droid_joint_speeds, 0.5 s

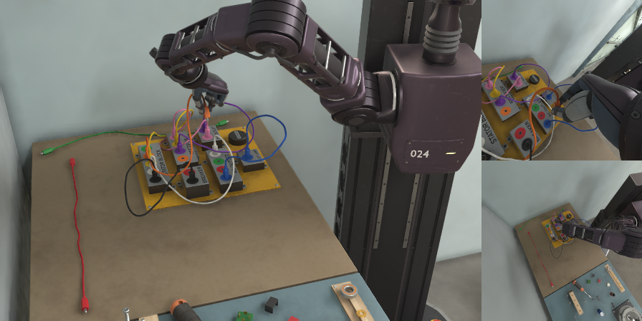R joints 143 28 77 113 6 63 -58, -29 -465 206, -16 -11 -98, -61 80 0, 0, tips 15 31 104, 13 49 106, 5 38 52, -8 36 47, -18 35 42. Torso joints 574. Base. Camera 1135 -398 829, -84 1 -55, 1 100 -1

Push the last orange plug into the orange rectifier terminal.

[-0.34, 0.35, 0.20, -0.05, 0.14, -0.47, 0.38, 1.00, -0.003, -0.020, 0.010, -0.003, 0.019, 0.010, 0.000, 0.000, 0.000, 0.000, 0.000, 0.000, 0.000, 0.000, 0.000, 0.000, 0.000, 0.000, 0.000]
